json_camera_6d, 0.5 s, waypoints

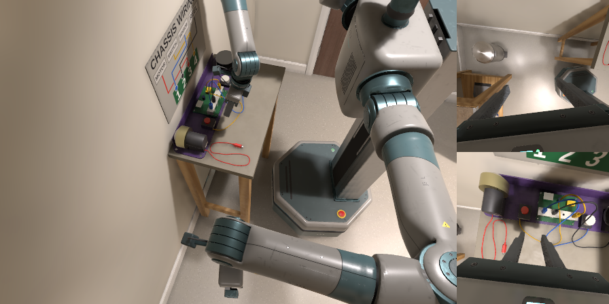R 3 -170 1138, -20 39 90, 30 -85 44, 44. L 16 278 735, 5 48 88, 5 -88 47, 128. Base. Camera 1874, -5 -48 -88
{"right": {"position": [0.003, -0.170, 1.138], "rotation": [-0.931, -0.361, -0.052, 0.304, -0.847, 0.437], "gripper": 0.044}, "left": {"position": [0.016, 0.278, 0.735], "rotation": [-0.997, -0.020, 0.072, 0.052, -0.879, 0.474], "gripper": 0.128}, "base": [0.000, 0.000, 0.000]}

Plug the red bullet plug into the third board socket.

{"right": {"position": [0.026, -0.083, 1.112], "rotation": [-0.903, -0.107, 0.416, 0.303, -0.845, 0.441], "gripper": 0.044}, "left": {"position": [0.016, 0.278, 0.735], "rotation": [-0.997, -0.021, 0.071, 0.052, -0.879, 0.474], "gripper": 0.128}, "base": [0.000, 0.000, 0.000]}
